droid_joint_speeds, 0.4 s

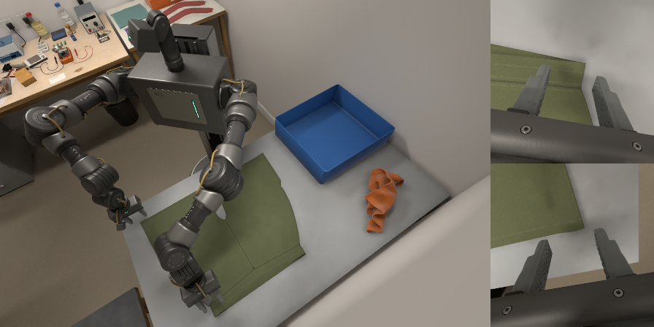R joints 111 6 -125 92 -57 20 -50, 544 -89 71, 0 0 -100, 71 -70 0, 50. L joints 98 10 -121 43 -70 -2 -9, 753 314 79, 33 34 -88, 72 -70 0, 50. Torso joints 634. Camera 739 509 996, -49 -21 -85, -26 96 -9

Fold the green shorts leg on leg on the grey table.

[-0.10, -0.06, -0.01, -0.04, 0.02, -0.07, 0.03, 0.54, -0.10, 0.01, -0.02, -0.09, 0.09, 0.02, -0.05, 0.55, 0.000]
